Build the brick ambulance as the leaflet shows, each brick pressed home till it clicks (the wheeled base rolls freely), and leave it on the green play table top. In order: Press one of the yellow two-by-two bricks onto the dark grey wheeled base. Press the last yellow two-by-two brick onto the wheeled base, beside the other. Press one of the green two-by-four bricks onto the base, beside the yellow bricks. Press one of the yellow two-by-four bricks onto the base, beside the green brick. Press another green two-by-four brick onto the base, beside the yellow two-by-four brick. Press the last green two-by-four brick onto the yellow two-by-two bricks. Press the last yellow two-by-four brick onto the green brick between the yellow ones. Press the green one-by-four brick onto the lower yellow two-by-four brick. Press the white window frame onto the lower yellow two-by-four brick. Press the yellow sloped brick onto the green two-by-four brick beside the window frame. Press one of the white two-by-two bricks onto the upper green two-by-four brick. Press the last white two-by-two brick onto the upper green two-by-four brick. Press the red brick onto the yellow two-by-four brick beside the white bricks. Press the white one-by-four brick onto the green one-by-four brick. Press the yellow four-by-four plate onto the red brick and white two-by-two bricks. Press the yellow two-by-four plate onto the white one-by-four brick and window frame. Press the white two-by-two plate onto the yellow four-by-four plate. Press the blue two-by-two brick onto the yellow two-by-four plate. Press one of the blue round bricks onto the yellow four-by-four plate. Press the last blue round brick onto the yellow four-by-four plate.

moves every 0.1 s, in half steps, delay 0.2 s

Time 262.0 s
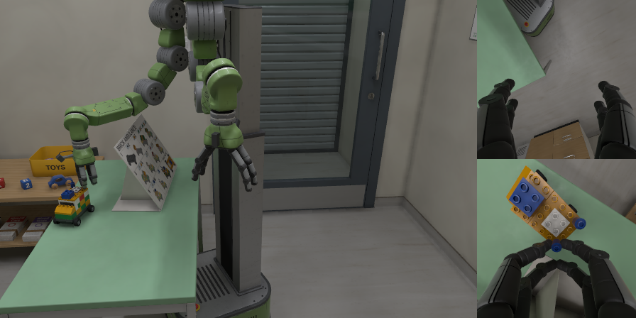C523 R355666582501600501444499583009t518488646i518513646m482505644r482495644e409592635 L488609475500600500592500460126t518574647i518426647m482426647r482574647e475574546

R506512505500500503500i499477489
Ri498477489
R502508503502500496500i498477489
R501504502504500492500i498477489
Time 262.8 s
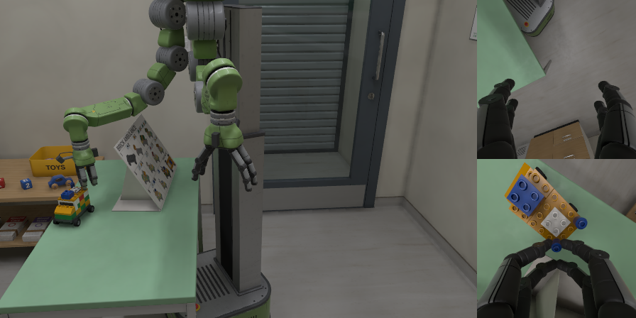C523 R355667582502600502444499583009t519488646i518513646m482505644r482495644e408592635 L488609475500600500592500460126t518574647i518426647m482426647r482574647e475574546

Ri498477489
Ri498477489
Ri498477489
Rt500515493i499478490m500486492
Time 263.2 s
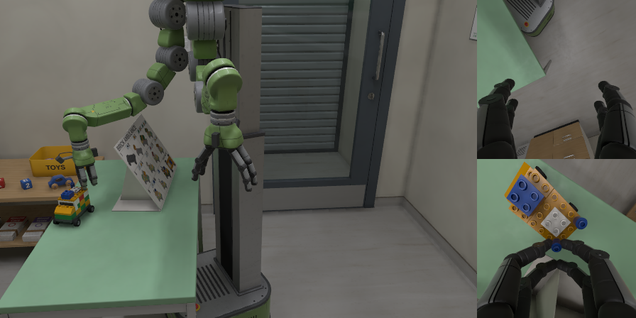C523 R355667582502600502444499583009t519488646i518513646m482505644r482495644e407591634 L488609475500600500592500460126t518574647i518426647m482426647r482574647e475574546

R502504503t500507497i499489496m500493497r500507497
R501502504500500500500t500499500i500499500m500500501r500500501
R501500504i500501500m500501500r500499500
Rt500499500i500502500m500501500r500498500
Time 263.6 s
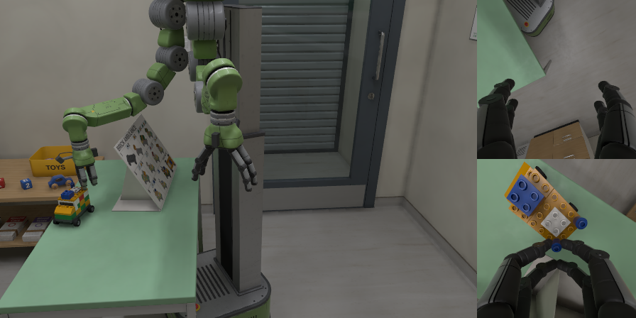C523 R355667582502600502444499583009t519488646i518513646m482505644r482494644e407591634 L488609475500600500592500460126t518574647i518426647m482426647r482574647e475574546

Rt500498500i500502500m500502499r500498499
R501498502t500497500i500503500m500503500r500497500
Rt500492500i500507500m500510501r500490501
R501496502i500505500m500511502r500489502
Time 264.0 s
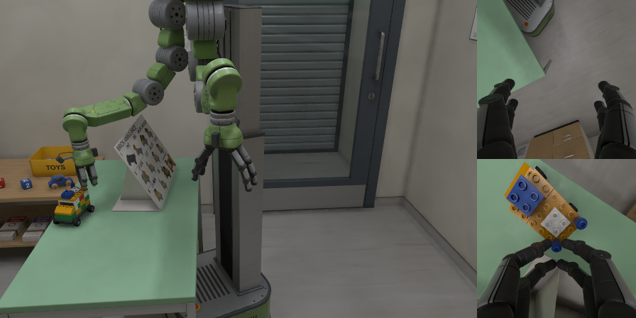C523 R355667582502600502444499583014t519486646i518516646m482508644r482492644e408591634 L488609475500600500592500460126t518574647i518426647m482426647r482574647e475574546

R500486503t500496500i500503500m500509502
R500470503t499500500m500505501
R508454504t500496500i500505500m500508501r500492501
R523444508t500491500i500510500m500512500r500488500
